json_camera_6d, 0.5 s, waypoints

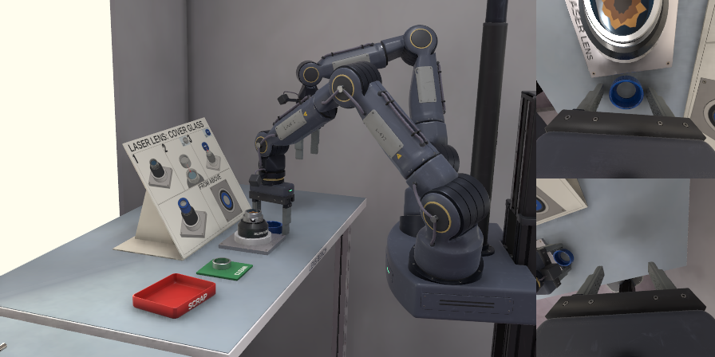R 111 -75 1903, -1 97 24, 52 -20 83, 80. L 9 126 1749, -1 97 25, -83 -14 54, 78. Base. Camera 569, 1 -97 -25
{"right": {"position": [0.111, -0.075, 1.903], "rotation": [-0.853, -0.139, 0.504, 0.522, -0.200, 0.829], "gripper": 0.080}, "left": {"position": [0.009, 0.126, 1.749], "rotation": [-0.559, 0.200, -0.805, -0.829, -0.143, 0.540], "gripper": 0.078}, "base": [0.000, 0.000, 0.000]}

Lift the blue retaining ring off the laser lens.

{"right": {"position": [0.111, -0.075, 1.903], "rotation": [-0.853, -0.139, 0.504, 0.522, -0.200, 0.829], "gripper": 0.080}, "left": {"position": [0.008, 0.126, 1.749], "rotation": [-0.559, 0.198, -0.805, -0.829, -0.144, 0.540], "gripper": 0.025}, "base": [0.000, 0.000, 0.000]}
